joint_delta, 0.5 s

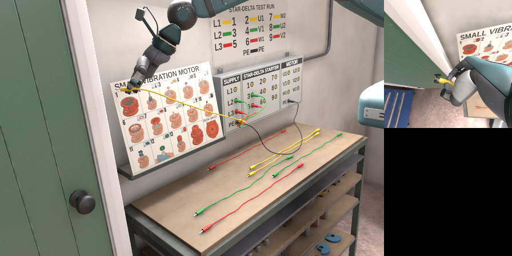R joints -52 48 60 34 93, 520 635 1308, -15 78 -61, 84 -23 -50, 1, tips 18 36 106, 18 57 108, 6 45 62. Torso joints 870. Camera -183 1025 1472, 72 -61 -33, -66 -74 -9

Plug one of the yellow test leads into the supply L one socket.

R496517467516499499t501505498i501495497m500500500
